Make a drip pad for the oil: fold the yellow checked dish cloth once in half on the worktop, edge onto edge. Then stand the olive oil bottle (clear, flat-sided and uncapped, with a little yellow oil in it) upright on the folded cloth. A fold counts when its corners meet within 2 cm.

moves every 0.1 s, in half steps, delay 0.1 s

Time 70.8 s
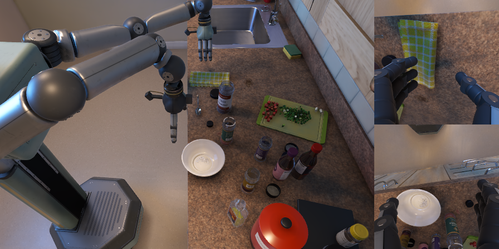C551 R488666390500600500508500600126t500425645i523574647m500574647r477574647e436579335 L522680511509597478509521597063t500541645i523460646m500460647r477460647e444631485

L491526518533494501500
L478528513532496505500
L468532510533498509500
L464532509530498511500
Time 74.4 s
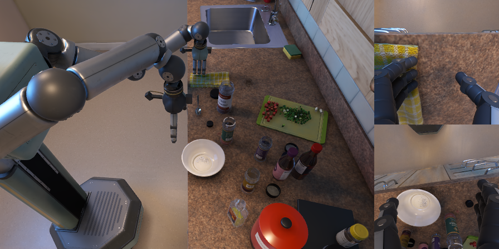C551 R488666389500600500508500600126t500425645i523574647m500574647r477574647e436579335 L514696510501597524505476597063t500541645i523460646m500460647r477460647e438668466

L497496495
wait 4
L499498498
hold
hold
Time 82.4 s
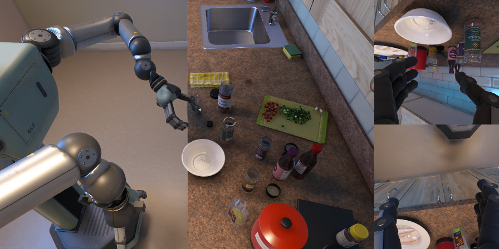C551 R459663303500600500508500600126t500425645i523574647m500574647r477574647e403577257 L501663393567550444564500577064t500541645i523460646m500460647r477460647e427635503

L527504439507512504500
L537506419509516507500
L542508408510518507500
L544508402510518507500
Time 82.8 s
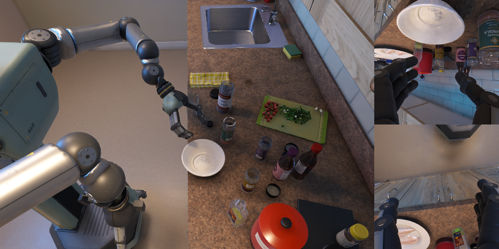C551 R459663303500600500508500600126t500425645i523574647m500574647r477574647e403577257 L507665381560555441571499571062t500541645i523461646m500461647r477461647e437636492

L541508404510518507500e563480399
L541508404510518507500
L543506404510518507500
L541506404510518507500
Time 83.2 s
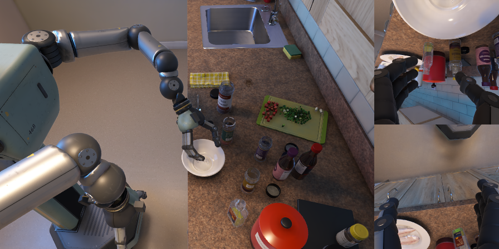C551 R459663303500600500508500600126t500425645i523574647m500574647r477574647e402578257 L517667359548562438580499560062t500541645i523461646m500461647r477461647e451632470

L542508410509518507500
L539506420509516507500
L529504440507512504500
L517500461503506503500
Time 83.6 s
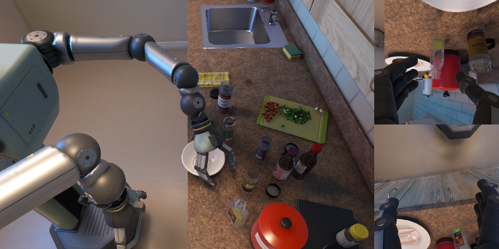C551 R459663302500600500508500600126t500425645i523574647m500574647r477574647e402578257 L526669339535569437588500548062t500541645i523461646m500461647r477461647e458626444

L508500486
L500498500500500500500
L498498506
hold
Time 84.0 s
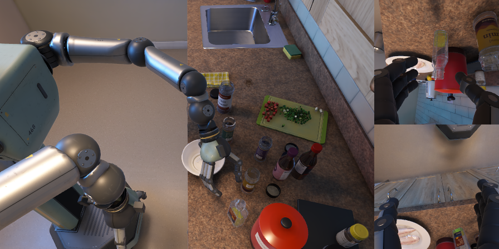C551 R459663302500600500508500600126t500425645i523574647m500574647r477574647e402578257 L529670333532571437589500545062t500541645i523461646m500461647r477461647e458624435

hold
hold
L503504490t500497500i500503500m500503500r500503500
L510508480t500496500i500502500m500502500r500502500
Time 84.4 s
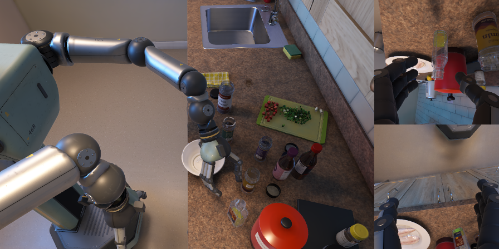C551 R459663302500600500508500600126t500425645i523574647m500574647r477574647e402578257 L529670333532571437589500545062t500541645i523461646m500461647r477461647e458624435

L519514468t500499500i500501500m500501500r500501500
L523518461t500498500i500501500m500501500r500501500
L521522460t500493499i500504500m500504500r500504500
L520524466t500499500i500501500m500501500r500501500
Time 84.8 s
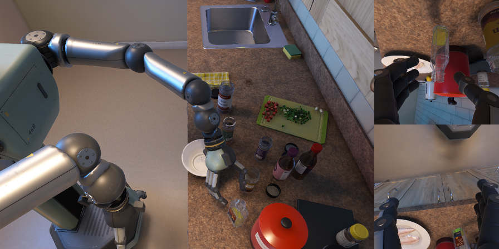C551 R459663302500600500508500600126t500425645i523574647m500574647r477574647e402578257 L532673328532571437589500545058t500539645i523463647m500462647r477462647e457624424

L515524477m500501500r500501500
L510526486
L507528491
L502530492
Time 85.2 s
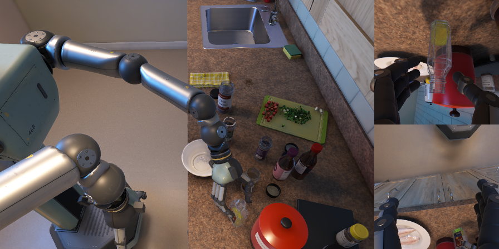C551 R459663302500600500508500600126t500425645i523574647m500574647r477574647e402578257 L537679320532571437589500545055t500537645i523464647m500464647r477464647e454624411

L502528494
L501522498
L498510501
hold
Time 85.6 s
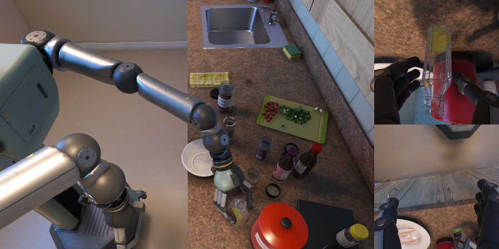C551 R459663302500600500508500600126t500425645i523574647m500574647r477574647e402578257 L539686318532571437589500545055t500537645i523464647m500464647r477464647e451626402

L493498504
hold
L492498506t500498500i500502500m500502500r500502500
L489500511t500495500i500505500m500505500r500505500
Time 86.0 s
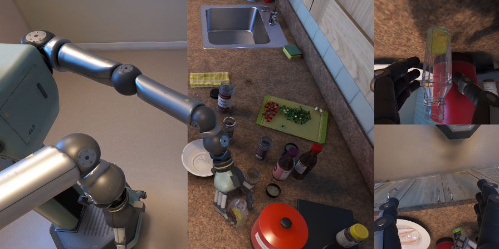C551 R459663302500600500508500600126t500425645i523574647m500574647r477574647e402578257 L539686318532571437589500545055t500537645i523464647m500464647r477464647e450627401

L484498519m500505500r500505500
L486496521t500495500i500505500m500505500r500505500
L490496514t500494500i500505500m500505500r500505500
L492498506t500494500i500505500m500505500r500505500
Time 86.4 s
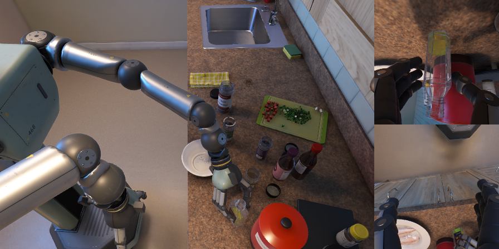C551 R459663302500600500508500600126t500425645i523574647m500574647r477574647e402578257 L538686320532571437589500546046t500533645i523469647m500469647r477469647e454628410

Lt500494500i500505500m500505500r500505500
Lt500494500i500505500m500505500r500506500
Lt500499500i500505500m500505500r500506500
Lt500498499i500501500m500501500r500501500
